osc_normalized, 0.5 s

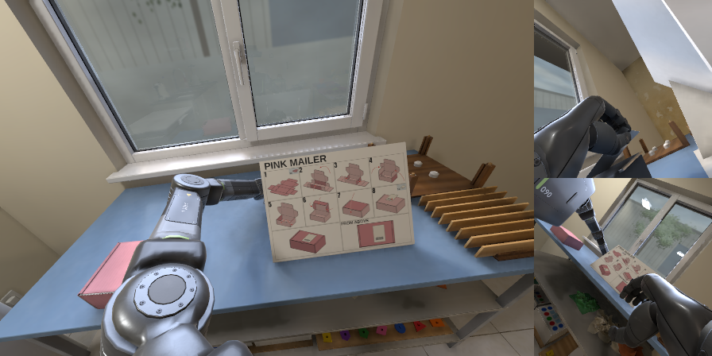R 406 -190 110, 2 62 -79, 3 79 62, 52, tips 15 13 124, 21 80 125, 4 80 125, -13 81 122, -27 83 110. L 585 479 118, 82 -50 -30, -28 12 -95, 0, tips 15 -41 124, 21 -53 125, 4 -51 125, -13 -48 122, -28 -49 109. Base. Head 54 29. Camera 120 75 518, 44 71 -55, 80 -59 -12

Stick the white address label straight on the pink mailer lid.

[0.000, 0.000, 0.000, 0.000, 0.000, 0.000, -0.09, 0.000, 0.000, 0.000, 0.000, 0.000, 0.000, 0.000, 0.000, 0.000, 0.000, 0.000, 0.000, 0.000, 0.000, 0.000, -0.063, 0.063, 0.358, 0.004, -0.307, -0.036, 0.99, 0.000, 0.000, 0.000, 0.000, 0.000, 0.000, 0.000, 0.000, 0.000, 0.000, 0.000, 0.000, 0.000, 0.000, 0.000, 0.000, 0.000, 0.000, 0.000, 0.000]
